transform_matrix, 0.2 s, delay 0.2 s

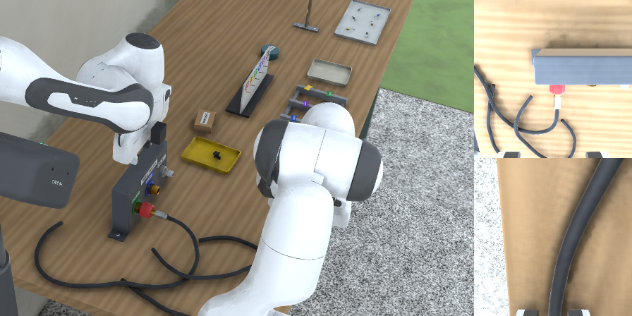R 604 -400 21, 0 0 -100, 12 99 0, 21. L 489 -8 254, 0 1 -100, 99 -17 0, 48. Camera -731 -356 1320, 76 8 -64, 19 -98 9
right matrix: -0.993 0.116 -0.003 0.604 0.116 0.993 0.005 -0.400 0.003 0.004 -1.000 0.021; gripper: 0.021
left matrix: 0.167 0.986 -0.002 0.489 0.986 -0.167 0.006 -0.008 0.006 -0.003 -1.000 0.254; gripper: 0.048

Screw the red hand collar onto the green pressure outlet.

right matrix: -0.993 0.117 -0.002 0.604 0.117 0.993 0.004 -0.400 0.003 0.004 -1.000 0.025; gripper: 0.028
